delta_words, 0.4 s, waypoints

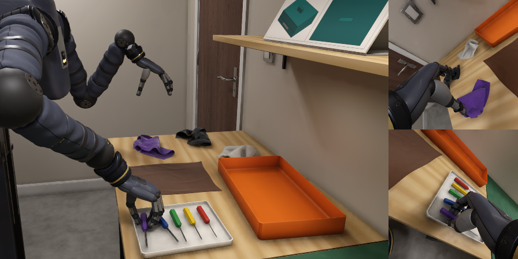R -118 501 869, 0 100 0, 97 0 25, 13, tips 16 32 124, 21 61 126, 4 60 126, -13 58 122, -27 57 109. L -146 280 1425, 0 100 0, -98 0 -20, 96, tips 15 12 123, 21 -106 124, 4 -106 125, -13 -107 122, -28 -104 102. Base. Camera 520, 1 28 96, 100 -2 0

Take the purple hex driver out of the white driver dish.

R up 28 tipaway 0 close 13t500511497i499494498m500497499r500499500l500501500 L right 0 B500500500
